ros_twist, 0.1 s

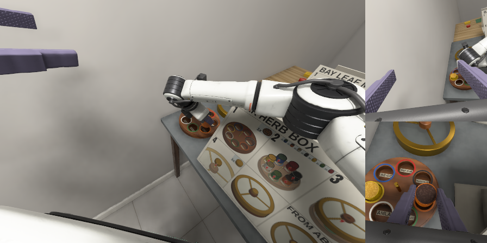R 565 -20 96, 41 -43 -81, -72 -69 0, 42. L 360 294 449, 88 -38 -29, -45 -85 -25, 128. Base. Camera 148 15 519, 66 12 -74, 18 -98 0

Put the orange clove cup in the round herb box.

right_twist: {linear: {x: -0.004, y: 0.003, z: -0.025}, angular: {x: 0.00, y: 0.00, z: 0.00}}
right_gripper: {position: 0.032}
left_twist: {linear: {x: 0.000, y: 0.000, z: 0.000}, angular: {x: 0.00, y: 0.00, z: 0.00}}
left_gripper: {position: 0.128}
cmd_vel: {linear: {x: 0.000, y: 0.000}, angular: {z: 0.00}}
